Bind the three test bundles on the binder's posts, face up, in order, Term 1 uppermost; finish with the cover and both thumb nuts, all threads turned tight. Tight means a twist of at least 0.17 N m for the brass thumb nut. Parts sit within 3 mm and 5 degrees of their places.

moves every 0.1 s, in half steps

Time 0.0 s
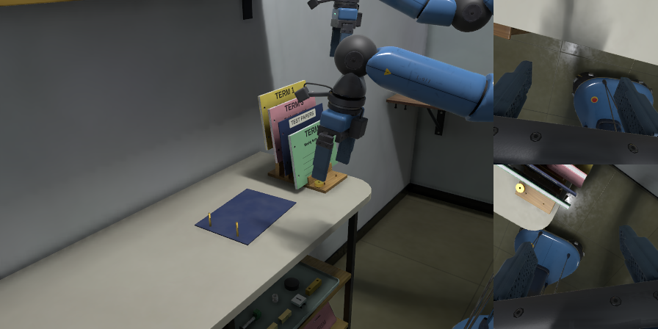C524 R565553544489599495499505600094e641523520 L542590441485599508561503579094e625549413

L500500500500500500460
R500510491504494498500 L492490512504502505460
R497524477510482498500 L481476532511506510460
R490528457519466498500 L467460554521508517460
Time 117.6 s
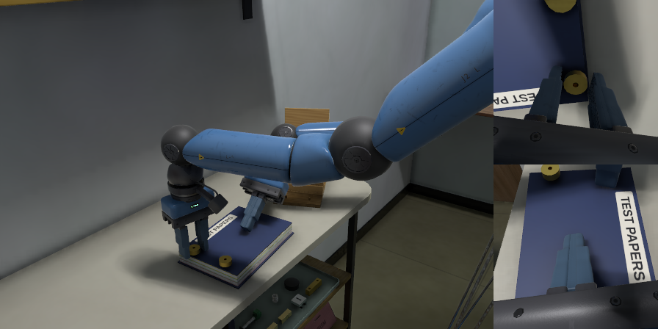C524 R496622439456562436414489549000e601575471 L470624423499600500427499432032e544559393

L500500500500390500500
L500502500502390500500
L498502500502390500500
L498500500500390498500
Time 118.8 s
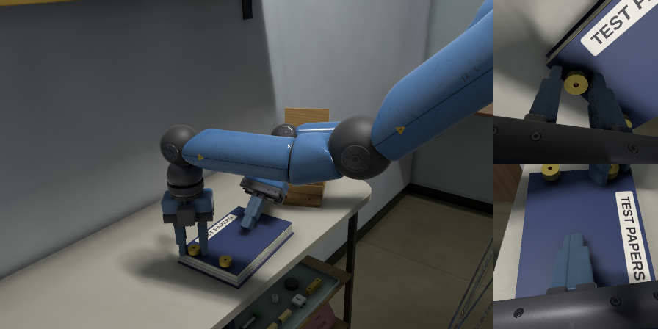C524 R496622439456562436414489549000e601575471 L470624423500600500599500512032e543559393

L500500500500390500468
L500500500500390500500
L498502500500398500500
L498502500500428500500
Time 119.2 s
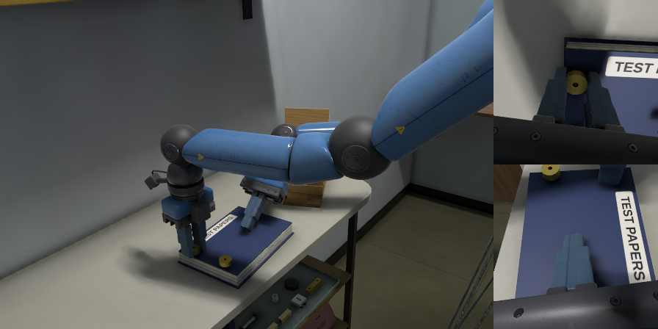C524 R496622439456562436414489549000e601575471 L470624423500600500563500578023e543559393

L500502500500470500500
L500502500500532500500
L500502500500584500500
L500502500500606500500
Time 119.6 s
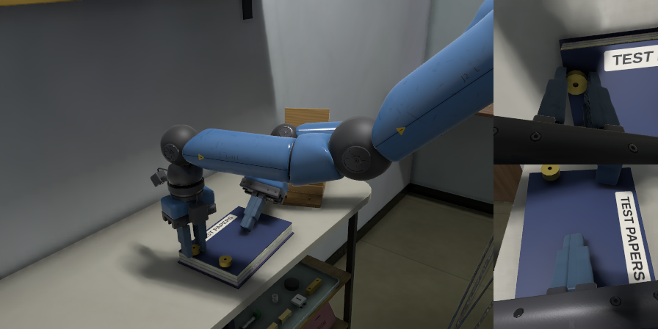C524 R496622439456562436414489549000e601575471 L470624423500600500585500553022e544559393

L498502500500608500500
L498502500500608500500
L498502500498610500500
L498502500498610500500
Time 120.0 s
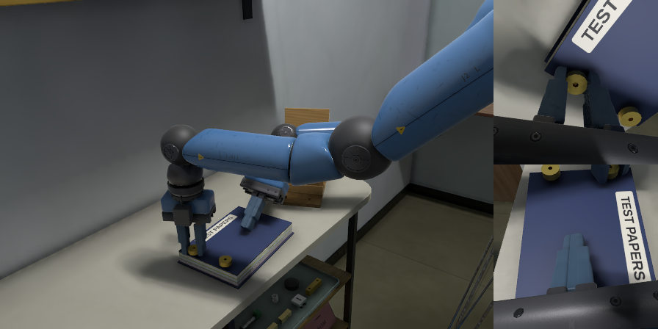C524 R496622439456562436414489549000e601575471 L470624423500600500596500473022e543559393

L498502500500610500500
L498502500500610500500
L498502500500610500500
L498502500500610500500
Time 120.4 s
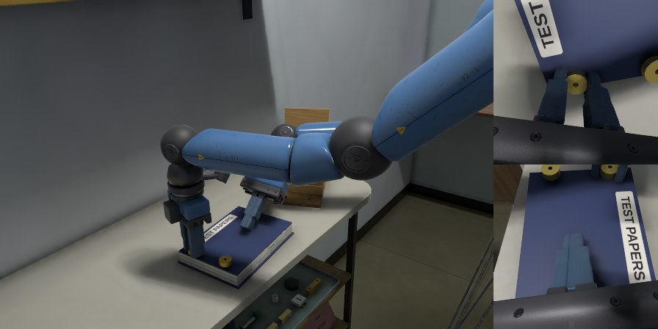C524 R496622439456562436414489549000e601575471 L470624423500600500544500410022e543559393

L498502500500610500500
L498502500498610500500
L498502500498610500500
L498502500498610500500
